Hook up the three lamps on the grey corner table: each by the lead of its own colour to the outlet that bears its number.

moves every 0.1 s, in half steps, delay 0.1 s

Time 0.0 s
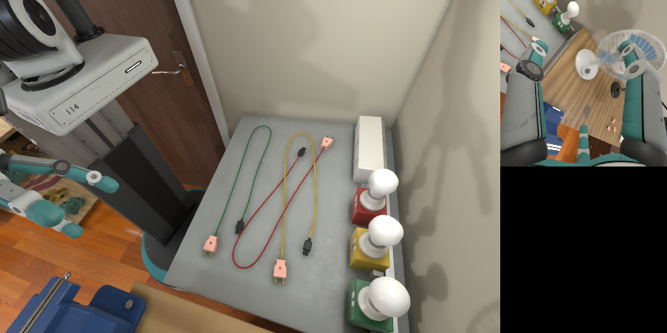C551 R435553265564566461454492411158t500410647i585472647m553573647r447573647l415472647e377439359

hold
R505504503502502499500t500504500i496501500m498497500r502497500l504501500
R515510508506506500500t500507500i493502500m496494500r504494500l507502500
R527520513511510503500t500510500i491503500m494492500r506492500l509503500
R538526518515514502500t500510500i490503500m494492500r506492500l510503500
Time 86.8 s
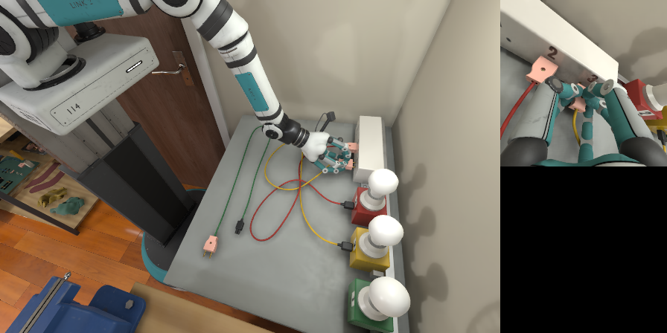C551 R555648358583549474457529415016t500486641i509496640m506508640r494523644l481486645e463523373

Rt500503499m497496498r503482493l514513492
Rt500503499i495503498m497496498r503482492
hold
Rt500503499m496495498r503481492l514514492
Rr505483492l515512492
R506492498t500500501i499501499m499499499r503486494l511510494
R506488498t500494503i508499504m504506504r498493499l503507499
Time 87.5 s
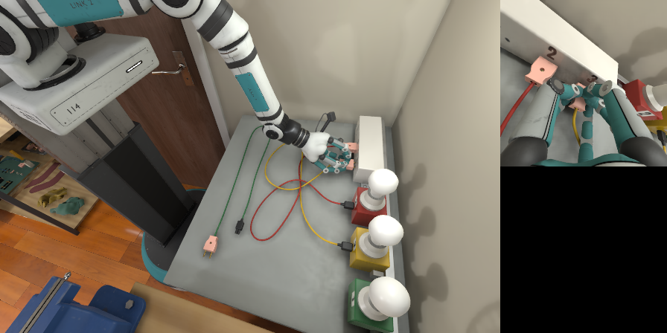C551 R555648358583549474457529415014t500487642i508496641m506507641r495522645l482486645e463523373

R508484498498500499500t500488504i516496505m509513505r493500501l495505501
R507484496t500492503i512497505m508510505r494497501l497506501
R505486496t500492502i511497503m507509503r492498501l495506500
R503488497t500497501i505499502m503504502r496496500
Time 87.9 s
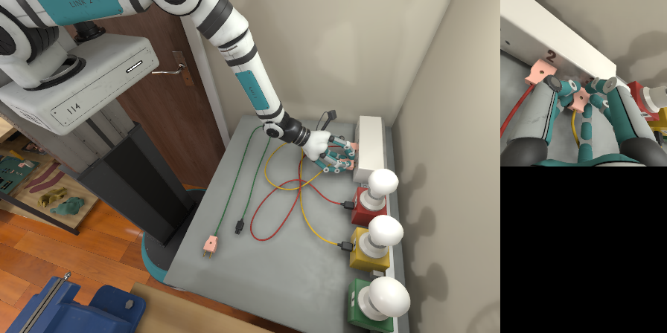C551 R556646358583549474457528414033t500477646i521493646m513518646r488526647l475488647e463522373

R501488498t500495500i506498501m504505501r494497499l496505499
R499490498500498500500t500499500i502499500m501502500r496493498l500506498
R496492499t500496500i504498500m503504500r495495498l499505498
R492492502t500498500i502499500m501501500r497493498l502506498
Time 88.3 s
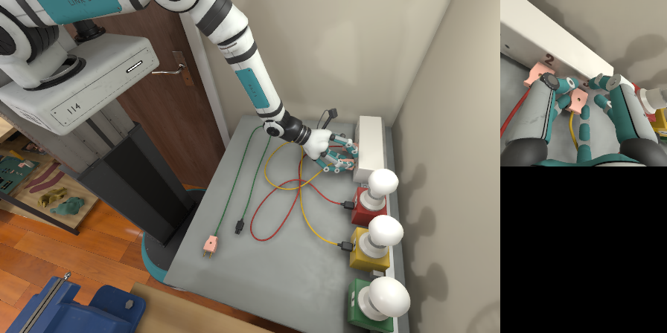C551 R556645358583549474457528414042t500473647i526491647m516522647r482527648l469489648e463520372

R487494504t500495500i505499500m503504500r496496498l499505498
R481496505t500493500i507498500m504506500r494498497l496503498
R477498506499500502500t500491500i509497500m506508500r493502497l493501498
R476500505499500504500t500499500i501500500m501501500r497497498l499502499
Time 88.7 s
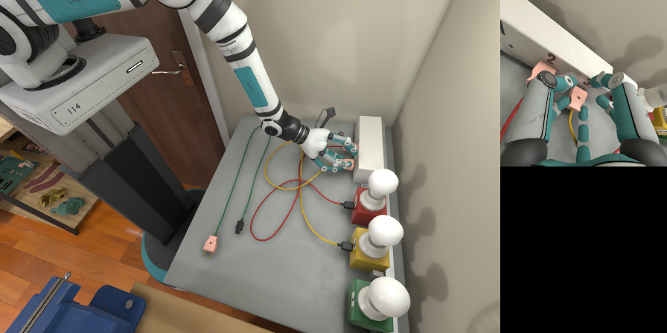C551 R554644359584549474458528414052t500466647i531490647m519527647r477527646l466491646e463519373

R478502504t500499500i501500500m501501500r499500500l500499500
R483504505499500498500t500502500i498501500m499498500r502503501l500497501
R488504503499500496500t500503500i498501500m498498500r504502502l503498501
R492506502t500505500i496501500m497496500r504500501l504499501
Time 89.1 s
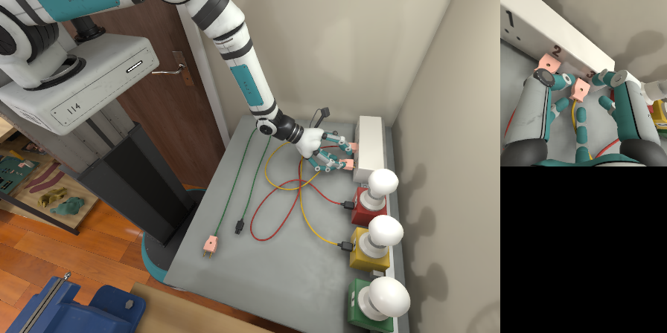C551 R550645360583549474457527414055t500465647i533489647m521528647r477528645l464490646e463519374

R494506500t500505500i495501500m497496500
R496504499t500505500i495502500m497496500r503497500l505501500
R496504499t500505500i495502500m497496500r503497500l505501500
R496504499t500505500i495502500m497496500r503496501l505501500
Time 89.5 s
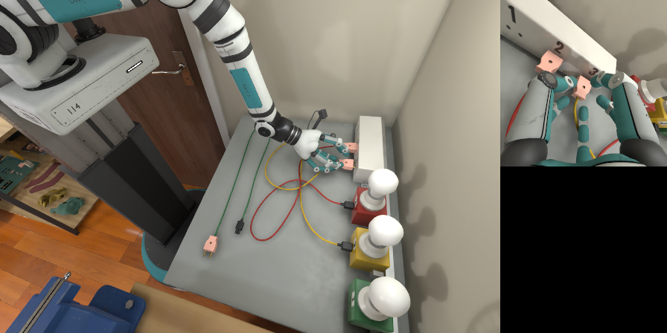C551 R549647360583549474458527414044t500471647i528491647m517524647r481526646l469490647e463520374

R498504501t500505500i495502500m497496500l505501500
R498502501t500505500i494502500m497496500r503495500l506502500
R498502501t500505500i494502500m497495500r503495500
R498502499t500505500i494502500m497495500r504494500l506502500
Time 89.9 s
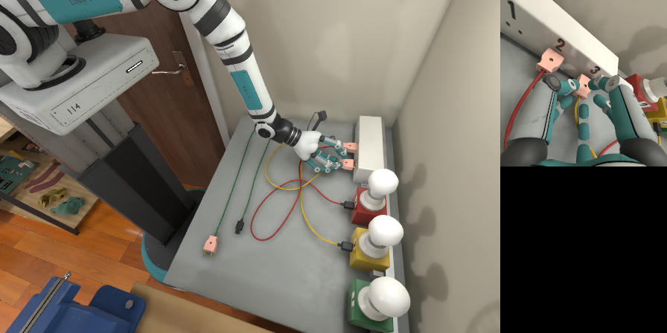C551 R549648360583549474457527414033t500477647i522493647m514519647r485522647l475492647e463521374

R498502499t500505500i495501500m497495500r503495500l505502500
R499502498t500505500i495501500m496495500r503495500l505502500
R506500498t500504500r503494500l505502500
R509496495r503494500l505502500
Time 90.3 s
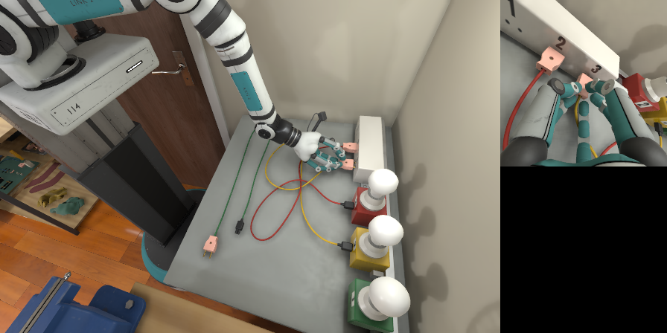C551 R550649360583549474457527414020t500483647i516495647m511514647r488517647l481494647e463522374

R511492495t500504498i493502497m496495497r504494497l506502497
R517490493t500501500i499500499m499499499r502496498l504502499
R521490494r503495498l505502499
R521490494l506502499
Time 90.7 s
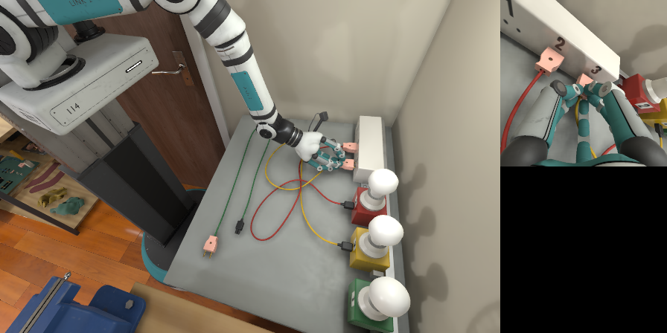C551 R550649360583550474457526414016t500486646i512496646m508511646r489516648l482494647e463522374

R523490492t500499500r504493497l507502498
Rt500498500i502500501m501502501r504494497l506501498
R515492494t500494499i505499500m503505500r502496496l503500497
R498496499t500498500i502500500m501502500r504494496l506502497
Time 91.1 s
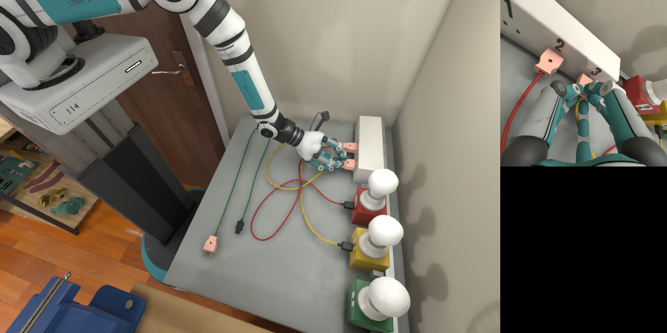C551 R551648359583550474457526413017t500484647i515495647m509512646r489516648l482494648e463522374

R490488501t500496500i504499500m503504500r501497496l502501497
R482482503t500495500i506498500m504505500r498502498l498499498
R484484502t500491500i509497500m506508500r493508499l491497499
Rt500489500i511496500m507509500r490513500l487496501
